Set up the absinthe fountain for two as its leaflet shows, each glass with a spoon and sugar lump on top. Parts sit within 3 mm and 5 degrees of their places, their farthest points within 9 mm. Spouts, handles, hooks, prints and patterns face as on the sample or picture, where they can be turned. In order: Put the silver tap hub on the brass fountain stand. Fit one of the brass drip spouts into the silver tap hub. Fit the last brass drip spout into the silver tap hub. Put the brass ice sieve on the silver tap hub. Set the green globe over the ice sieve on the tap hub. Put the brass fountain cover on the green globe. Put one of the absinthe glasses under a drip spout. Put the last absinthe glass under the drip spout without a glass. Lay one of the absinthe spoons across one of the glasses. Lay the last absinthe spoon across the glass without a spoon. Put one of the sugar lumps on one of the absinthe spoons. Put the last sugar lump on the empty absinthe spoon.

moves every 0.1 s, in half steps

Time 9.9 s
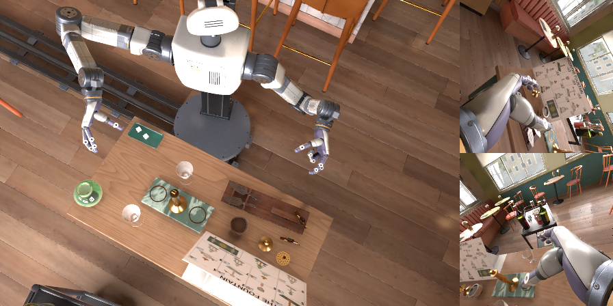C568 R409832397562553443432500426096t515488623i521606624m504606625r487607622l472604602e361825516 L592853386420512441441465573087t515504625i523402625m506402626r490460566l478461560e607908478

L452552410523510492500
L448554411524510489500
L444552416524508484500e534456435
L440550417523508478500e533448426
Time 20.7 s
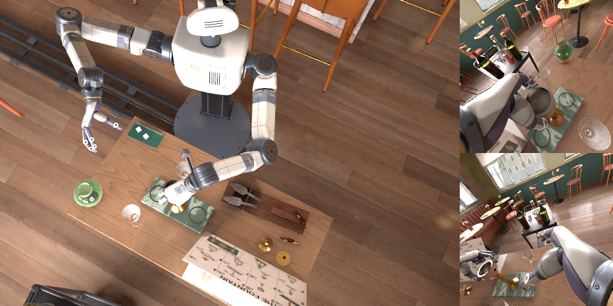C568 R409832397563553443432500426096t515488623i521606624m504606625r487607622l472604602e361826516 L468858356487597521584500554076t517500624i525408625m506409624r490457557l478458551e551858396

L500490500t498506500i499494500r500502507l501502506
L500492500t499500500r500500504l500501503
L500488500500498500500r500501503l501502503
L500484500r500500502l500501503
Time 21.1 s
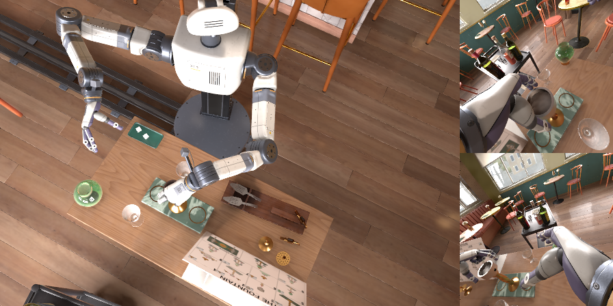C568 R409832397563553443432500426096t515488623i521606624m504606625r487607622l472604602e361826516 L468856356487597521584499555089t516506624i524402625m506402625r490459562l478460556e551856395

R500500500 L500488500
Lr500500502
Lr500500502l500500501
hold
Lr500501501
L503496497
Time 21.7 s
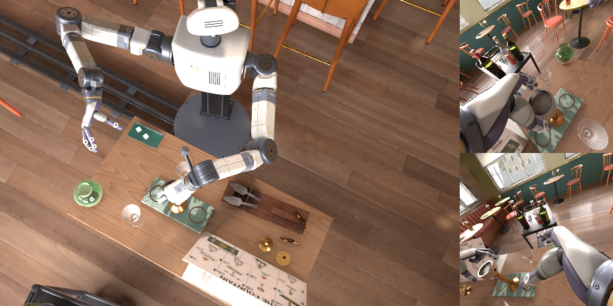C568 R409832397563553443432500426096t515488623i521606624m504606625r487607622l472604602e361826516 L468854356487597521583499555088t516505624i524402625m506402625r490459566l478461559e550855395

L507486490
L517474480
L524464470500498500500
L526464468
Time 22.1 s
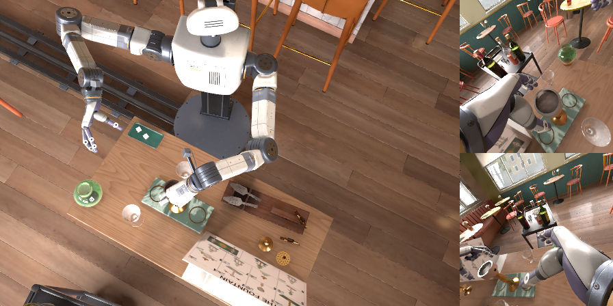C568 R409832397563553443432500426096t515488623i521606624m504606625r487607622l472604602e361826516 L471849352487597521583499556088t516505624i524402625m506402625r490460566l478461559e550851395

L522472475
L515484486
hold
hold
